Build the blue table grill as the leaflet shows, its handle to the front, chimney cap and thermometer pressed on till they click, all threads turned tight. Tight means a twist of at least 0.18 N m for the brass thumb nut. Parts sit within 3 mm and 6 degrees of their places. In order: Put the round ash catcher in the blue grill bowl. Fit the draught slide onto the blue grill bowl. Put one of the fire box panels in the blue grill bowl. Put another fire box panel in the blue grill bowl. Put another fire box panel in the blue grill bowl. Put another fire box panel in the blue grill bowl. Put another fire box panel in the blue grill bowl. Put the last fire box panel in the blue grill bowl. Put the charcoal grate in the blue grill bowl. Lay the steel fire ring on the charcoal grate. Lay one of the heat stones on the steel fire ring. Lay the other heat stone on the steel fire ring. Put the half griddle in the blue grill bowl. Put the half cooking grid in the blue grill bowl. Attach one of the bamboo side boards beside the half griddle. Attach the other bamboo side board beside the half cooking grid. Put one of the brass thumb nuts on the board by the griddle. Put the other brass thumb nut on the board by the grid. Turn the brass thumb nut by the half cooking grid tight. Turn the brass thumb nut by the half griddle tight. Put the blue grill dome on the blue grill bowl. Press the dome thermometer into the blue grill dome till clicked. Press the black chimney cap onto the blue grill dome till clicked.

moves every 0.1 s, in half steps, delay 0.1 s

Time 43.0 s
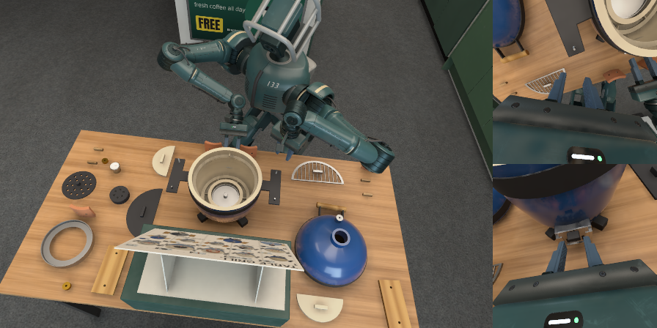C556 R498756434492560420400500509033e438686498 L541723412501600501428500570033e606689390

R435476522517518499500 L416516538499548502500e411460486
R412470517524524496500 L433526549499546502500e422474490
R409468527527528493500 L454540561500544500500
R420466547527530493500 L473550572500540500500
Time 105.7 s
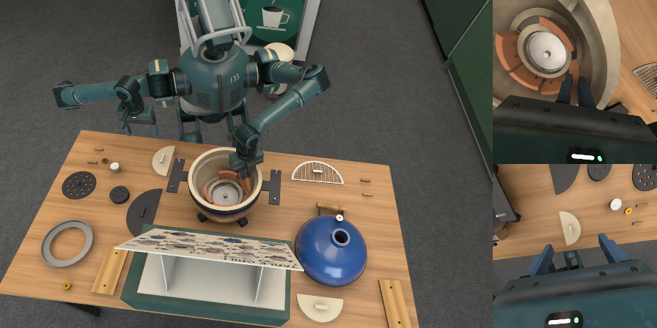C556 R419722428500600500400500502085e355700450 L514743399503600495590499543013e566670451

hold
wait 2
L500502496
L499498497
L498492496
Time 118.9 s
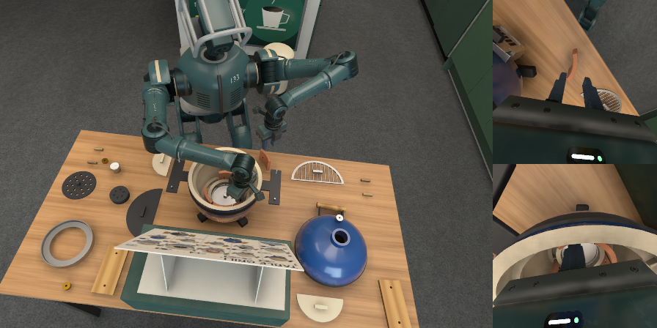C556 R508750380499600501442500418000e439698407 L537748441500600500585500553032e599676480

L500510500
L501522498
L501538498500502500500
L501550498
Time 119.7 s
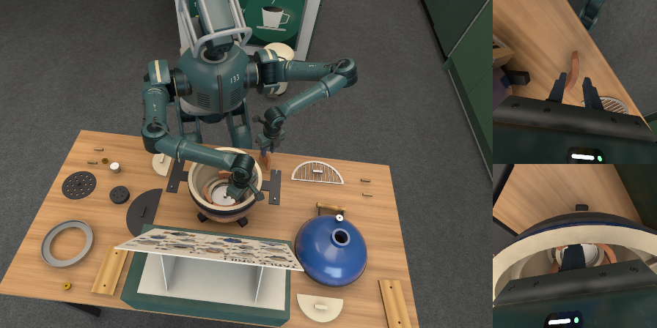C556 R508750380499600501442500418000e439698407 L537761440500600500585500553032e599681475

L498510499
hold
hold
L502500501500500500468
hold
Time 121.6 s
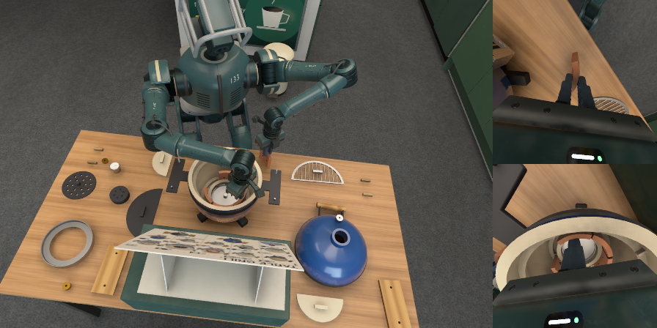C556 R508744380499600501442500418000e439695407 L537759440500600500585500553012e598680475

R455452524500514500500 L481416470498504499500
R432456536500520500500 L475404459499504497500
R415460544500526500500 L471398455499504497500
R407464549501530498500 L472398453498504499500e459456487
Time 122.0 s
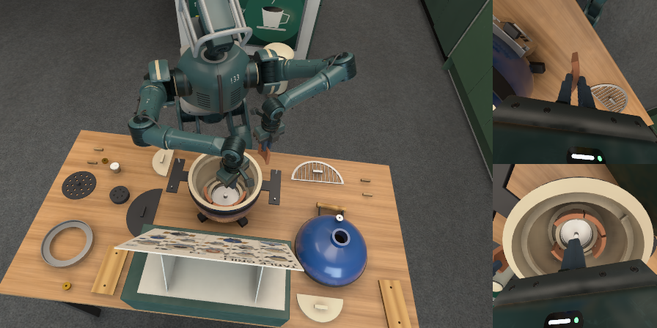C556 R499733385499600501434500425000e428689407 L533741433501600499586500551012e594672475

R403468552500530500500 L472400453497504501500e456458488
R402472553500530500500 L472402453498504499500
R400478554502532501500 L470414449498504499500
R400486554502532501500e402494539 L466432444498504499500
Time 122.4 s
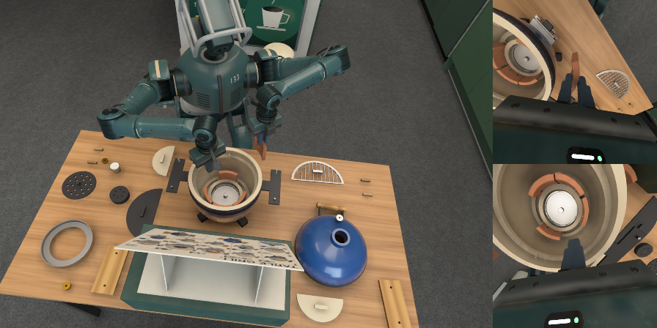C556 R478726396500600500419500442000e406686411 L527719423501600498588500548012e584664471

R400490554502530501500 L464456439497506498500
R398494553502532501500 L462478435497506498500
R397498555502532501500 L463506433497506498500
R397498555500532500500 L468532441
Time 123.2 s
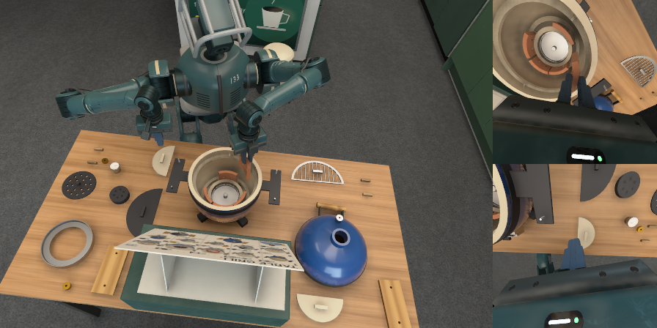C556 R431722422500600500401500489000e361696441 L514722399503600495591499542012e567667453

R436498532502520501500 L500548500e504510493
R460498520502512501500 L500526500
R482500510500506500500 L502512501
hold
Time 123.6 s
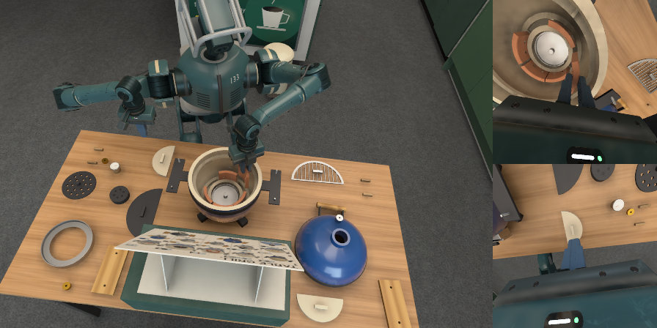C556 R420722428501600500400501501000e355700449 L513731399503600495591500542012e567669452

R500500500
hold
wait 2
L500502500
L499506502
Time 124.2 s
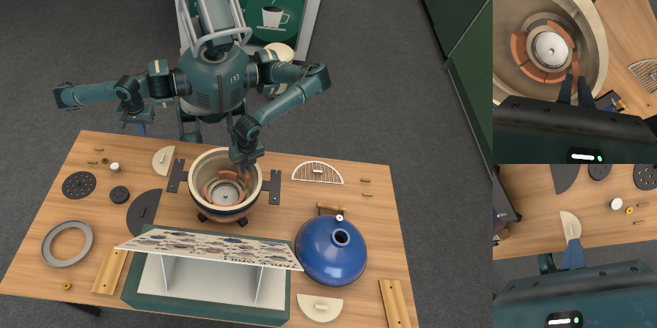C556 R419722428501600500400501502000e355701450 L514731399503600495591500542012e567669452

L501518503
L501528503
L500536500
L498540499502502501500
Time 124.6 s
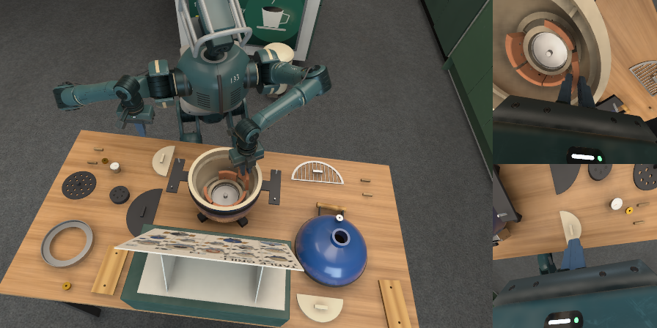C556 R419722428501600500400501502000e355701450 L514737400503600495591499542012e568671451

L500534500
L500524500500500500500
L500510500
hold
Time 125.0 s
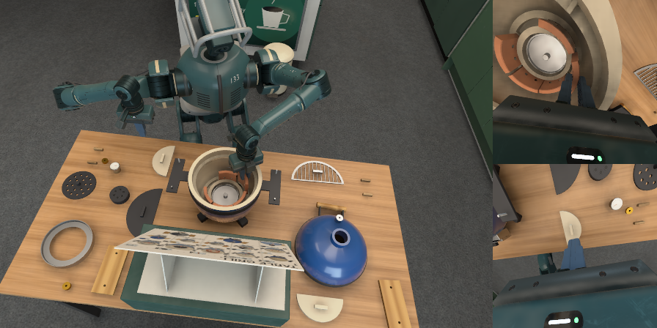C556 R419722428501600500400501502000e355701450 L514743400503600496591499542012e568673450

hold
L500502500
L498504499
L498508499
L498508499
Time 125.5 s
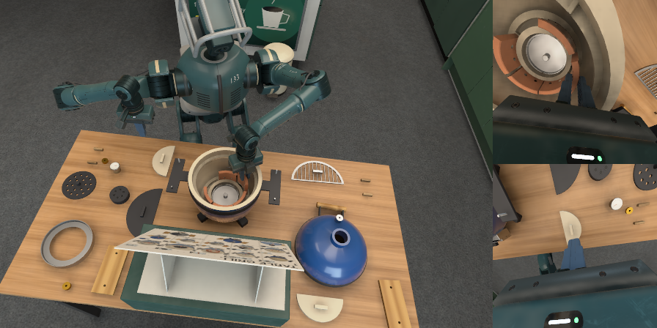C556 R419722428501600500400501502000e355701450 L513744399503600496591499542012e568674449

L499508502
L499508502498498499500
L498508499
L498508499
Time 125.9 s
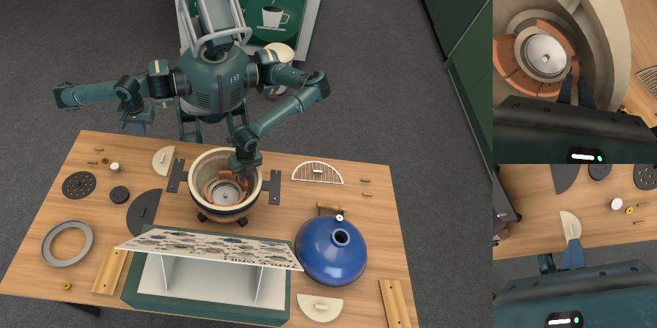C556 R419722428501600500400501502000e355701450 L513746400503600495591499542012e568674449

L500510500
L500510500
L498508499
L497508498
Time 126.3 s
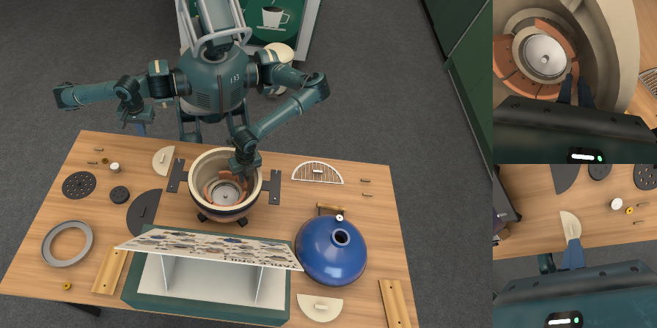C556 R419722428501600500400501502000e355701450 L513748399503600495591499542012e568675448

L497508498
L498506499
L500504500
L499506502
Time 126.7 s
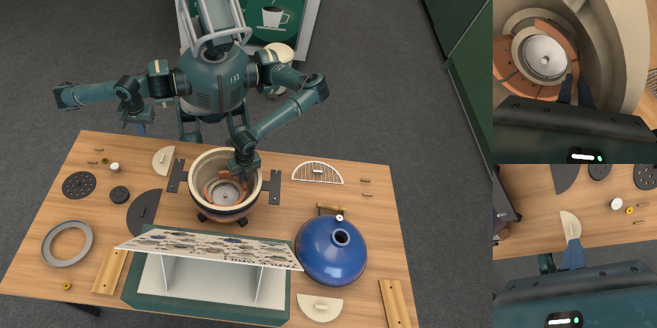C556 R419722428501600500400501502000e355701450 L512749399503600495591499542012e567676448

L499508502
L498508503
L500500500500500500500
hold
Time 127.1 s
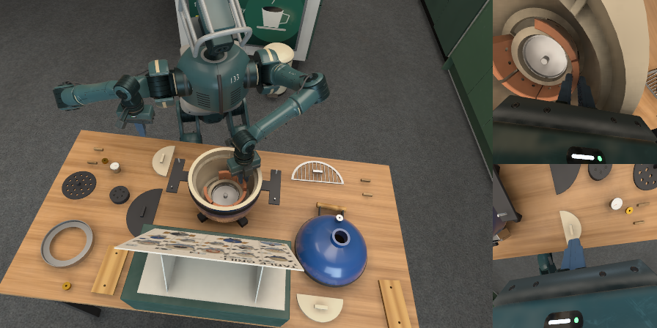C556 R419722428501600500400501502000e355701450 L512749399504600494591499542012e567675448

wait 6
L500498500
hold
L500496500
hold
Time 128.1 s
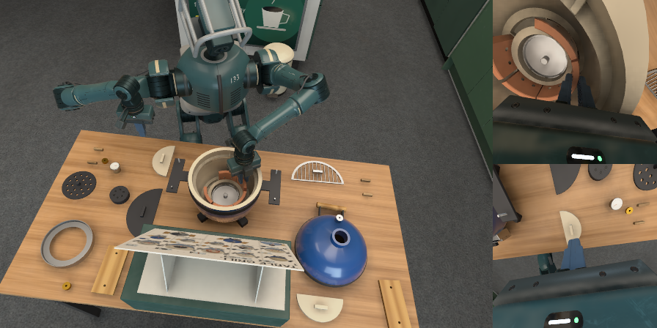C556 R419722428501600500400501502000e355701450 L512749399503600494591499542012e567675448

hold
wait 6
L497500501502502501500
L497502501503502502500
L500504500503500502500
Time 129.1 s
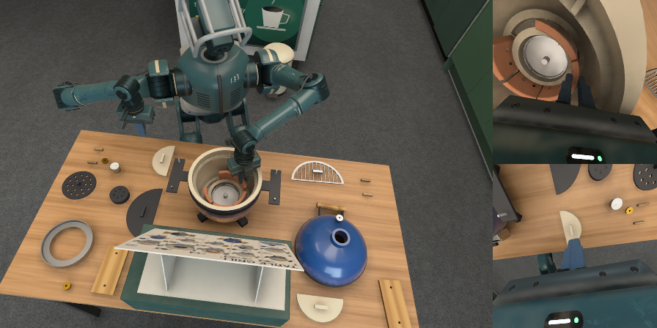C556 R419722428501600500400501502000e355701450 L512749399503600496591499542012e567676448

L501504498503500502500
L501504498503500502500
L502504497505500503500
L502504497505500503500
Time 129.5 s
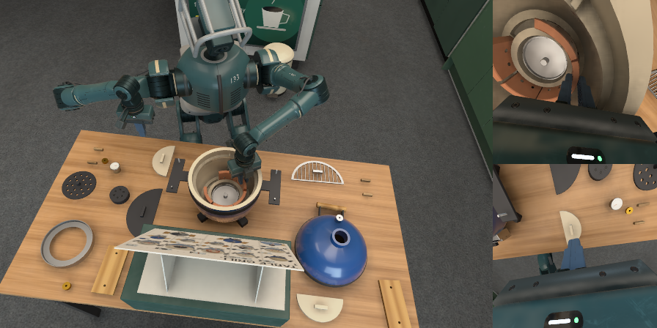C556 R419722428501600500400501502000e355701450 L512750399502600498591499542012e567677447

L502502497
hold
hold
L500502500500500500512
hold
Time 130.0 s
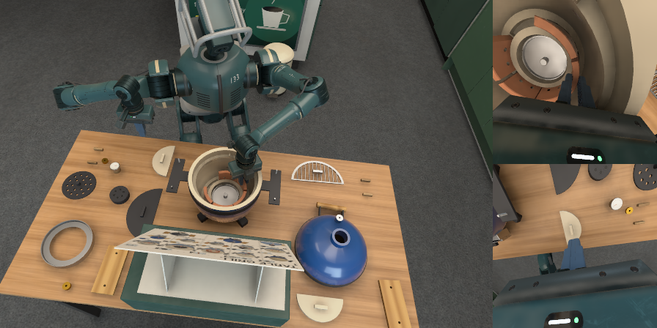C556 R419722428501600500400501502000e355701450 L513750399501600500591499542012e567678447

hold
hold
hold
hold
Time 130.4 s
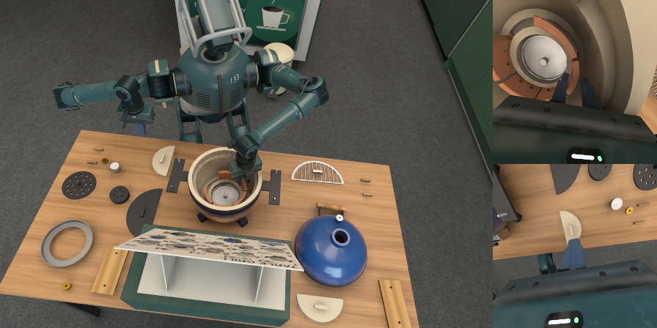C556 R419722428501600500400501502000e355701450 L513750399501600500591499542024e567678447

R502502492505508499523 L500494500
R508504484513518498500 L500484500
R513506471521530496500 L501468498
R520506459529544494500 L500454500
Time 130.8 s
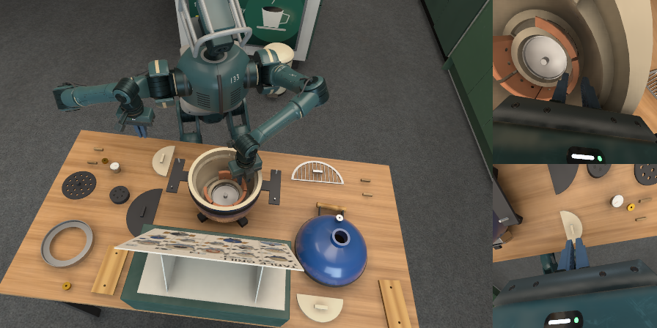C556 R420723426501600504400501509010e356700448 L513749399501600500591499542024e567677447

R526508450534552490500 L500438500
R529510445535558484500 L502426501500502500500
R530508443533558480500 L506424509500512500500
R532506440532558477500 L513428517500522500500
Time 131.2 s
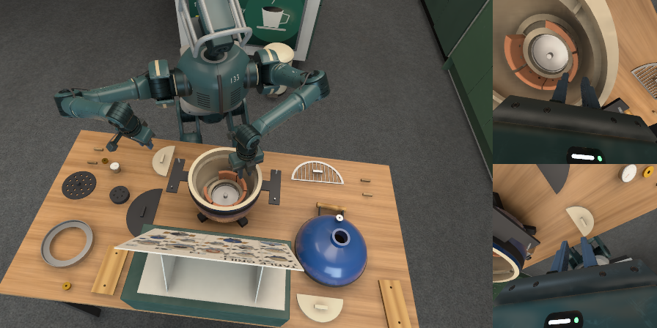C556 R425724416515595526411501546023e360700441 L513736399501600500591499541024e567673450

R533506438530558474500 L524450531501538498500
R533506434528558470500e496510502 L534472541501556498500
R533504434522558467500e492512509 L539486547500564500500
R535504430519560465500e490516513 L543494552500568500500
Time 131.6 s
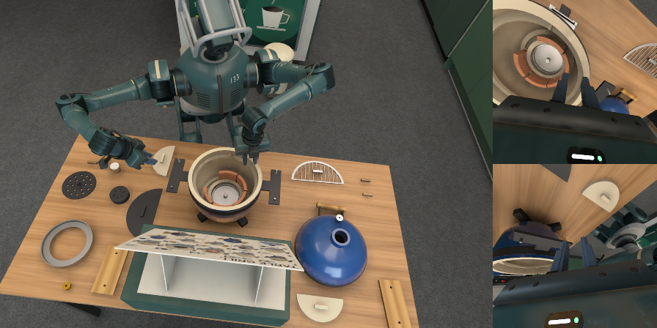C556 R433726400551580533445500583023e361703439 L519724406501600500600499507024e576670457

R533502429514560462500e487518518 L543498552500570500500
R531502425510558460500 L543500552501570498500
R529502424506558459500 L543500552501570498500
R529504424500558461500 L542498551501570498500e547518542
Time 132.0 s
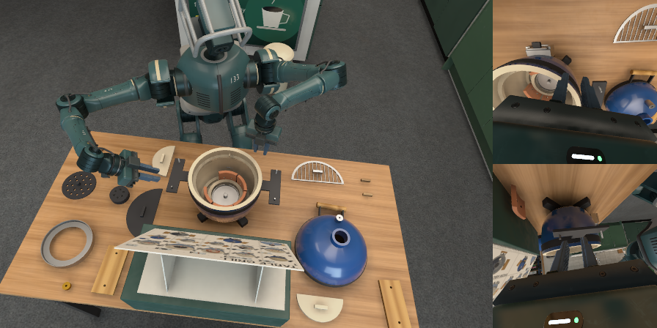C556 R439727386578561514482500598023e359706442 L528723417500600499592499461024e586673463

R527516425496558460500 L543498552500572500500e545518546
R522530429493554461500 L543498552500570500500
R518552439490548466500 L543500552501570498500
R515574448490540473500 L543498552501570498500
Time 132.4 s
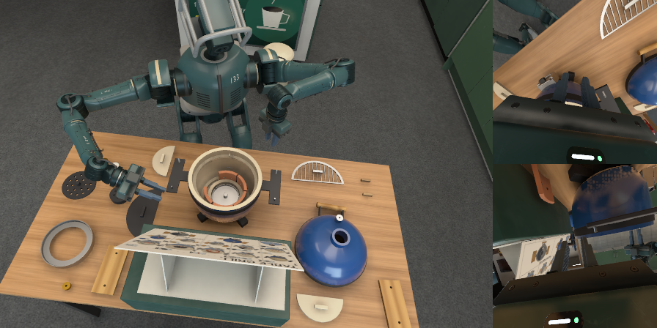C556 R445731369591535477525500597023e356710446 L537723428500600499559499420024e596678473

R509590459491532480500 L542498551501570498500
R507594469492524486500 L541500548501568498500
R505590480494516491500 L542498551501568498500e529526553
R501576487496512495500 L543498552501568498500e526524558
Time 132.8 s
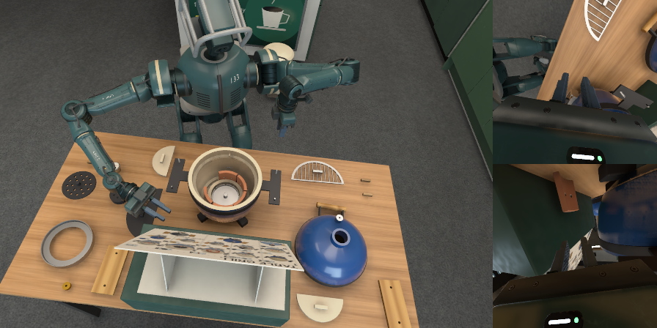C556 R447753359586518452549500587023e358721443 L548723441500600499504499400024e606686487

R501554494 L542498551501570498500e524528557
R501534498 L542498551501572498500e521530557
L543498552501570498500
R500502500 L543498552501570498500
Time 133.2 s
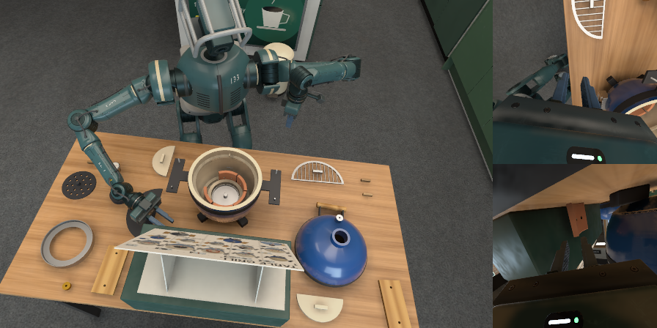C556 R447763358584516448553500585023e360726443 L557722452500600500452500412024e611693500

L541500548501566498500
L537500543501560498500
L527498533501544498500
L516498519501528498500
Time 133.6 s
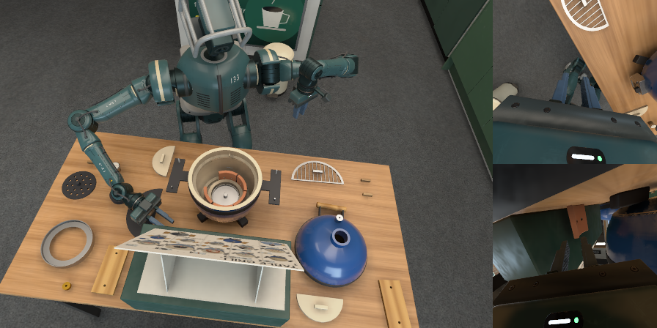C556 R447763358584516448552500585023e360726443 L566722463500600500417500444024e613700511

L508500510500514500500
L503500502500504500500
L500500500
hold
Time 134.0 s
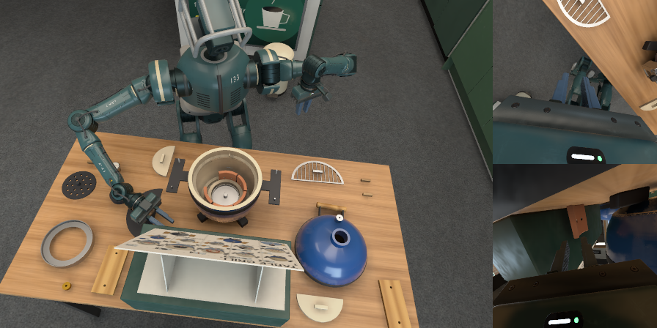C556 R447763358584516448552500585023e360726443 L567722465500600500412500452024e613701513

hold
R502500501499502497500
R504502500499506497500
R515504495
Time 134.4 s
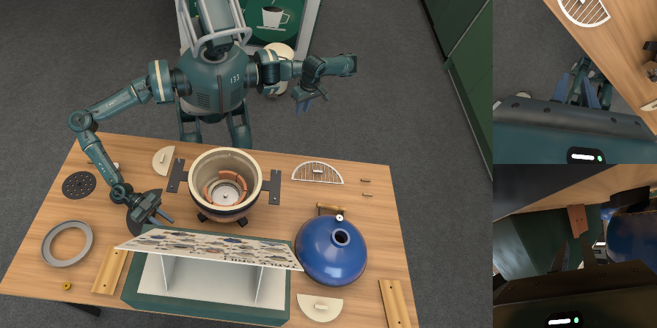C556 R447763358584515448553500585023e360727443 L567722465500600500412500452024e613701513

R522504490500504500500
R524504487
R524504487e513504482
R523502486
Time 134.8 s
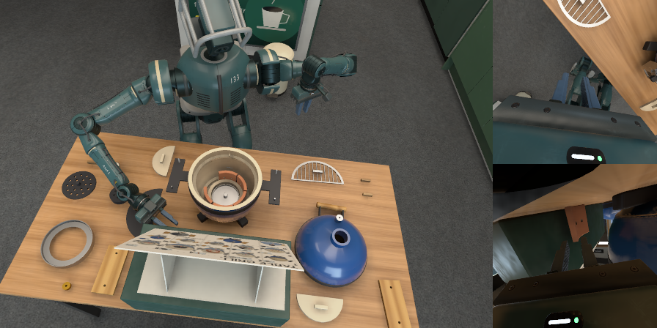C556 R452764356582515445556500583023e363730440 L567722465500600500412500452024e613700513

R519502488
R514504492
R509502494
hold
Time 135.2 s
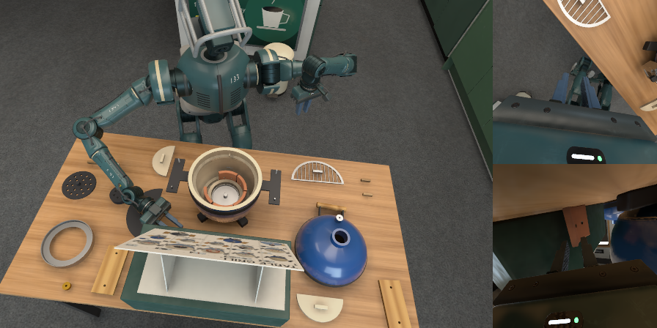C556 R456765354582515445556500583023e365731437 L567722464500600500412500452024e613700513

hold
R500500500500500500477
hold
hold
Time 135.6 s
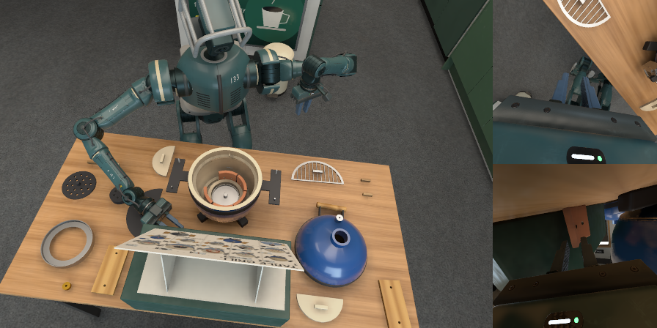C556 R456765353582515445556500583019e365731437 L567722465500600500412500452024e613700513

hold
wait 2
R499498502
R495496504
R484492511
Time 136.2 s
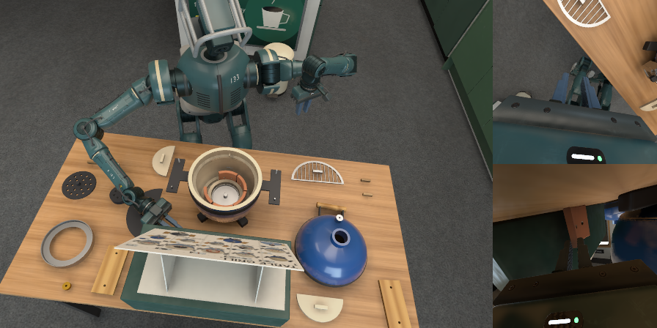C556 R456765353582515445556500583011e365731437 L567722464500600500413500452024e613700513

R472492516
R464492520
R465492523
R473494518
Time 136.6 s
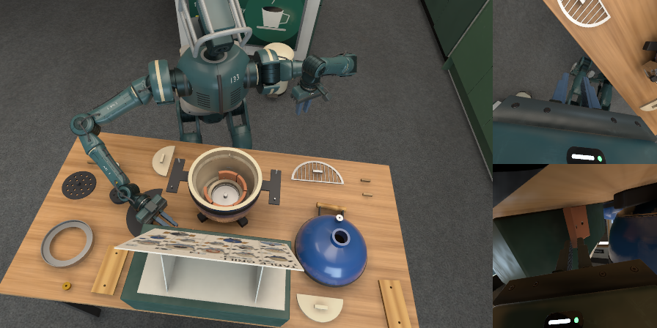C556 R451763356582515445556500583011e361728441 L567722464500600500412500452024e613700513

R481494512
hold
R497500501
hold
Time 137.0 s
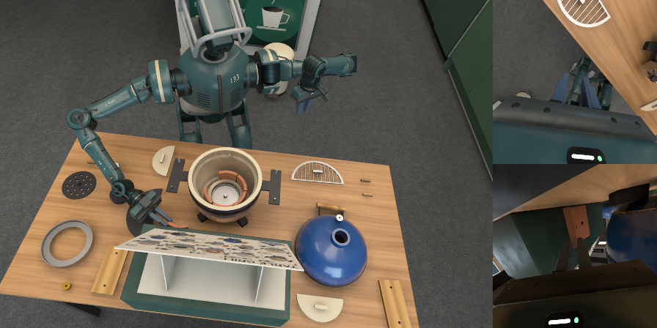C556 R446762359582515445556500583011e359726445 L567722464500600500412500452024e613700513

R500500500
R500498500
R500494500
R500488500
R499476502
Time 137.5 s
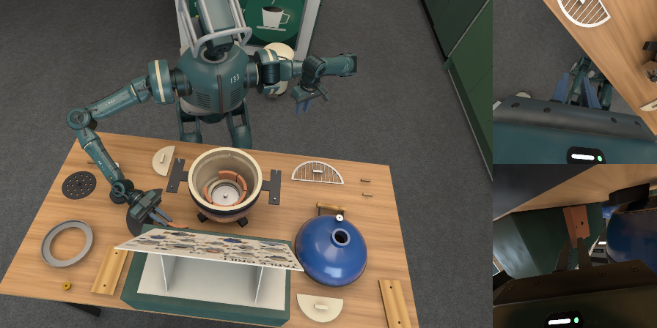C556 R446762359582515445556500583011e358725445 L567722464500600500412500452024e613700513

R498462503500498500500
R494440510500496500500
R490422517500494500500
R486404524500494500500
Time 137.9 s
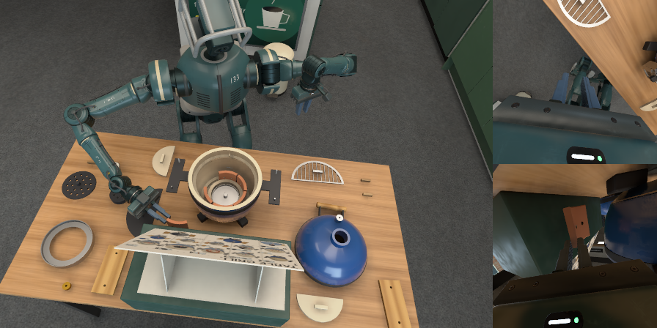C556 R445754360583516446555500584011e357721447 L567722464500600500412500452024e613700513

R482392529501492498500
R480390533501490498500
R478392536500488500500
R470410545500486500500
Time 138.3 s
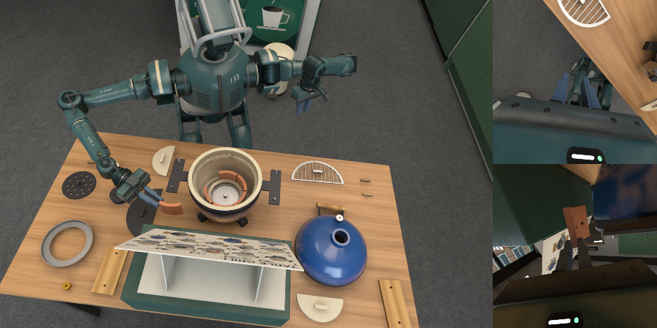C556 R442731366586516451550500587011e352712455 L567722464500600500412500452024e613700513

R464432555501484498500
R456462569499480497500
R449486581498476499500e485496568
R445508588500474500500e486502569
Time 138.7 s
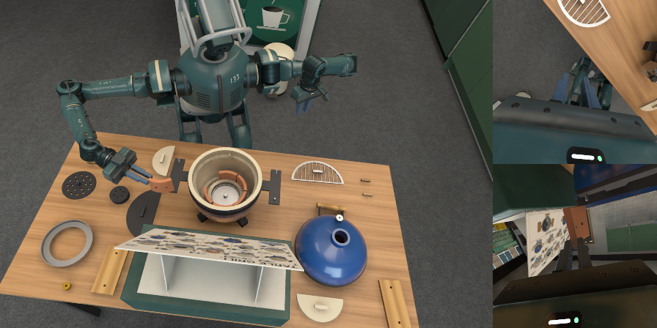C556 R432716381592516464536500593011e348709470 L567722464500600500412500452024e613701513

R444526590500474500500
R441542593500472500500
R441556593501472498500
R441560590501472498500
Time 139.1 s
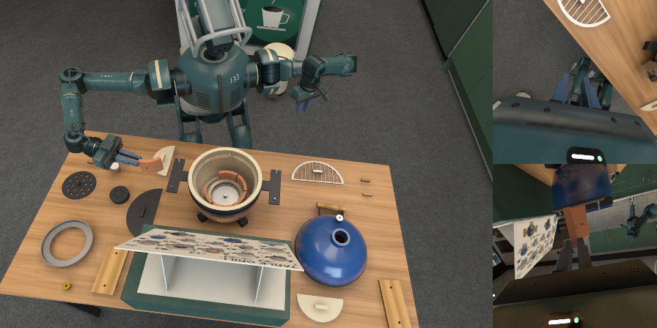C556 R421720399597516481520500598011e347709481 L567722465500600500412500452024e613700513

R439560589500474500500
R439560589500474500500
R438562591498472499500e503502530
R441562590498472499500
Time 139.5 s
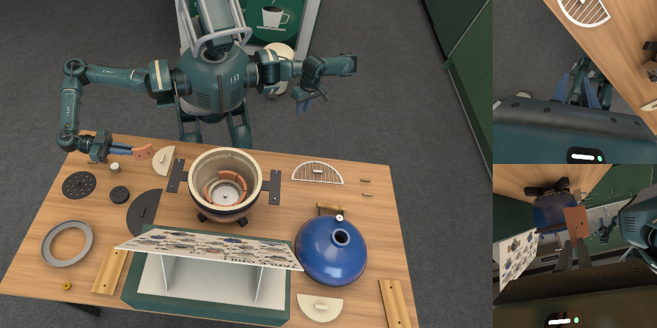C556 R406735422599516503497499600011e348708493 L567722465500600500412500452024e613700513

R439562589500472500500
R440562588500474500500
R443564583500476500500
R457560563500482500500
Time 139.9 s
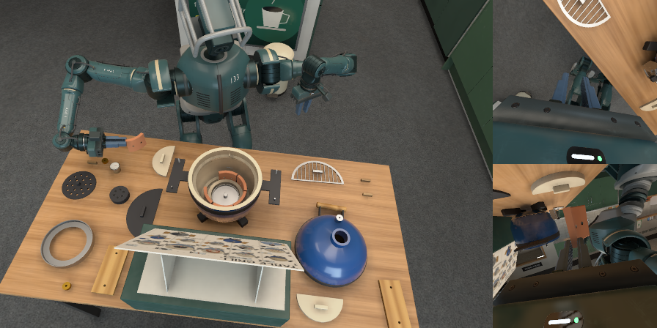C556 R394747439597516520479500598011e349707496 L567722464500600500412500452024e613700513

R471556543501486498500
R484542523
R493526508500498500500
R499512502
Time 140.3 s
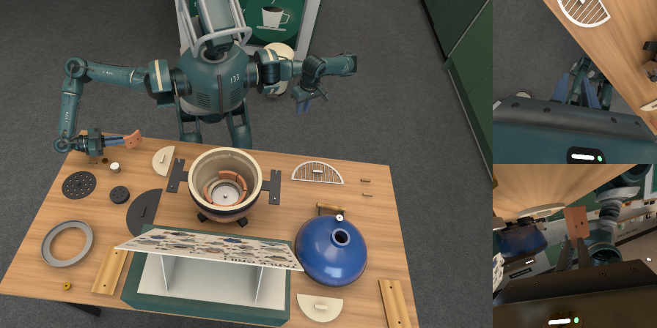C556 R387758450594515530470500595011e348708494 L567722464500600500412500452024e613700513

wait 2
R501500498
hold
R500500500
hold
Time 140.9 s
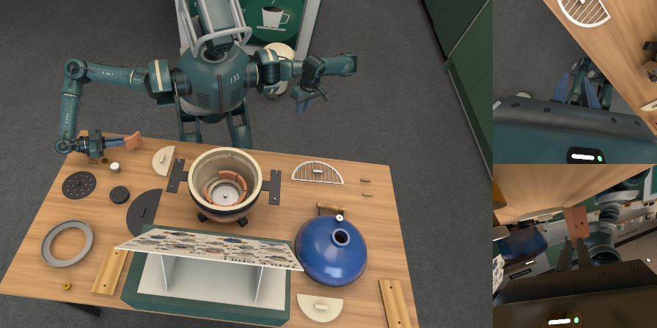C556 R387760450594515530469500595011e348708493 L567722464500600500412500452024e613700513

hold
R500502500
R500504500501500498500
R500506500
R500508500502500497500
R500508500
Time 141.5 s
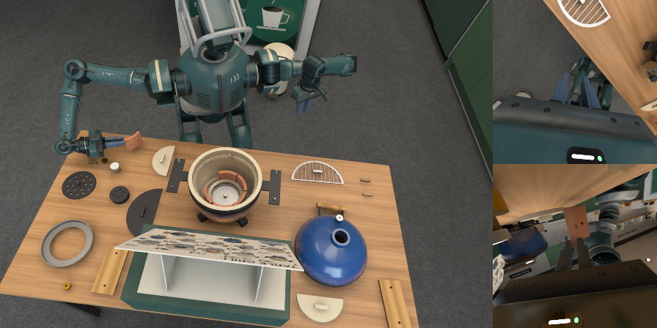C556 R387760450594515530470499595011e348708492 L567722464500600500412500452024e613700513

R500508500499500497500
R500508500499500497500
R500508500
R500510500
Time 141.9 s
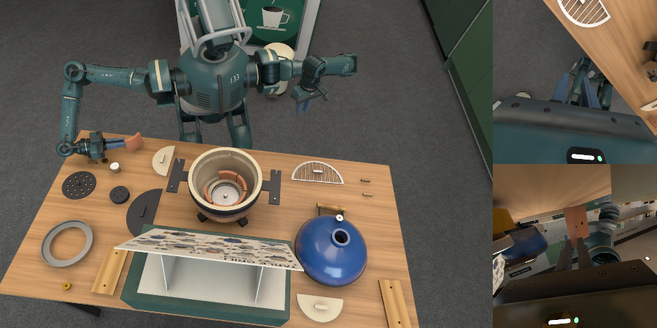C556 R387762450594513530470500595011e348709490 L567722465500600500412500452024e613700513

R500510500e499508497
R500508500
R500500500
hold
